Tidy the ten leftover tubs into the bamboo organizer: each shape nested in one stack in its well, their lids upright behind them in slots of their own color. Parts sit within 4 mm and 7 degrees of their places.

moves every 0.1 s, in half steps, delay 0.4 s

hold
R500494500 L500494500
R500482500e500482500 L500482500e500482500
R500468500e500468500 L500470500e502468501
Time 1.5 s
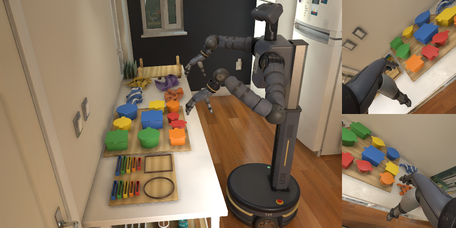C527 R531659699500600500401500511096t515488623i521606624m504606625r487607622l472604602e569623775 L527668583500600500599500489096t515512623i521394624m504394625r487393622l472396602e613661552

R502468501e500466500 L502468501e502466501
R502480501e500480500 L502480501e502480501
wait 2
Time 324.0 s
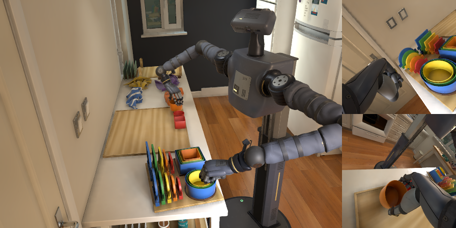C527 R496698690499600500574500433082t515499625i521596626m504595625r487591622l473592608e545616708 L523684467470594515592533481000t521456580i517453624m506457575r490460566l478462560e634621445

L480518595501518498500
L480518595502518501500
L478518592502516501500
L478518592500516500500
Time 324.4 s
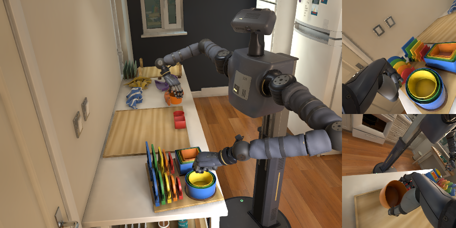C527 R496687690499600500574500433082t515499625i521596626m504595625r487591622l473592608e549615709 L518688488472594519589533469000t521456580i517453624m506457575r490460566l478462560e624627443

L478518592500518500500
L478518592500518500500
L480516589500516500500
L483518581500514500500e435534525
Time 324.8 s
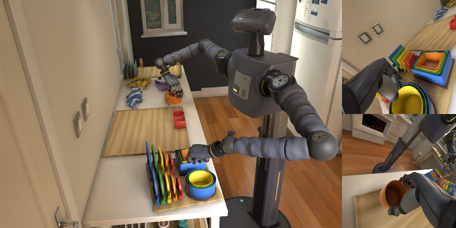C527 R496687690500600500574500432082t515499625i521596626m504595625r487591622l473592608e549615709 L513692508475594524584533458000t521456580i517453624m506457575r490460566l478462560e610636443

Re502508501 L487530557499512502500e453530523
L492542533e473530520
L494540517500504500500e486524514
L491526507e488512510
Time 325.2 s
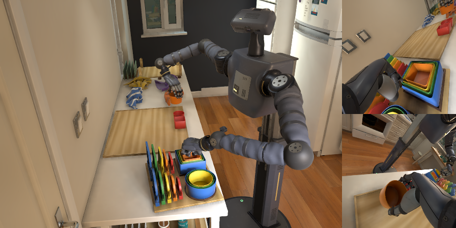C527 R496687690500600500574500432082t515499625i521596626m504595625r487591622l473592608e549615709 L509696529479594526578532447000t521456580i517453624m506457575r490460566l478462560e594646448

Ri499493501m501495500 L487514500
L485504494
hold
hold
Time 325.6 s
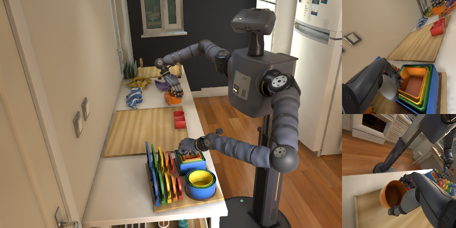C527 R496687690500600500574500432082t515499625i521596626m504595625r487591622l473592608e549616709 L506703538480594527575532442000t521456580i517453624m506457575r490460566l478462560e587652452

L506500502
L507496503
L506474500
L505450491
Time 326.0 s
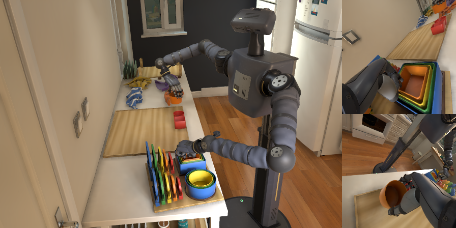C527 R496687690500600500574500432082t515499625i521596626m504595625r487591622l473592608e549616709 L504705537480594527575532442000t521456580i517453624m506457575r490460566l478462560e585652453

L510444461500494500500
L518452430500486500500
R503498499 L525460409502482501500
L528466402502482501500
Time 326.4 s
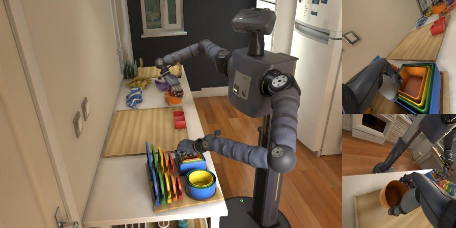C527 R496687690500600500574500432082t515499625i521596626m504595625r487591622l473592608e549616709 L505703538480594527575532442000t521456580i517453624m506457575r490460566l478462560e585652452

L526470401500482500500
L524470402500482500500
L524470402501482498500
L524470400501482498500
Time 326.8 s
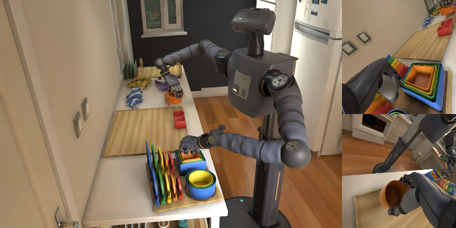C527 R496687690500600500574500432082t515499625i521596626m504595625r487591622l473592608e549616709 L508692525478594526579533449000t521456580i517453624m506457575r490460566l478462560e596643446

L526470401500480500500
L526472401500480500500
L525482398498482499500
L525492398498482499500
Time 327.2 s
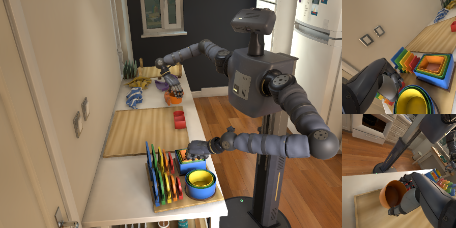C527 R496687690500600500574500432082t515499625i521596626m504595625r487591622l473592608e549616709 L514685503474594523586533460000t521456580i517453624m506457575r490460566l478462560e614631443

L524502400500482500500
L524510407500482500500
L518512428500486500500
L514510452500490500500
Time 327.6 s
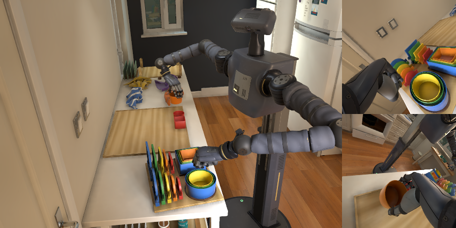C527 R496687690500600500574500432082t515499625i521596626m504595625r487591622l473592608e549616709 L519680481471594518591533473000t521456580i517453624m506457575r490460566l478462560e629623444

L507506475
hold
hold
hold
